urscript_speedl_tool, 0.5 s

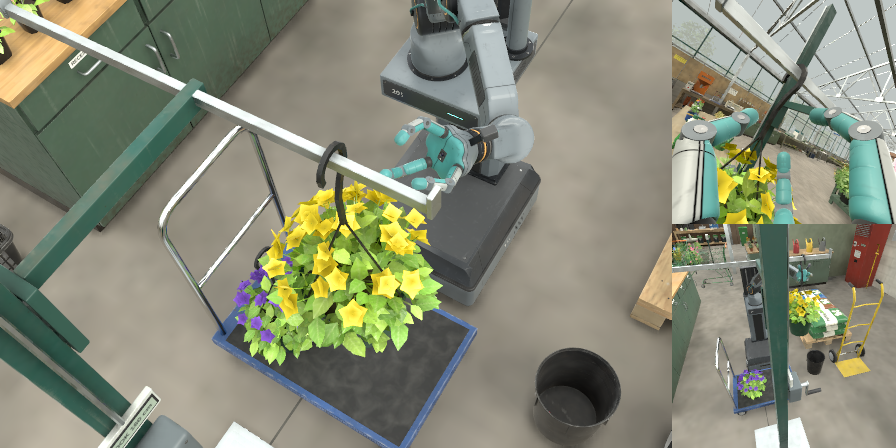R -8 972 709, -73 -45 -51, -56 -3 83, 66, tips 0 -41 146, 36 21 146, -36 20 147. Camera 2433, -10 84 53, 99 12 0

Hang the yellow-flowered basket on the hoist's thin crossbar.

speedl(in_tool([0.068, 0.001, -0.119, 0.00, 0.00, 0.00]), a=5)
rq_move(136)
set_thumb([0.000, 0.000, 0.000])
set_index([0.000, 0.000, 0.000])
set_middle([0.000, 0.000, 0.000])
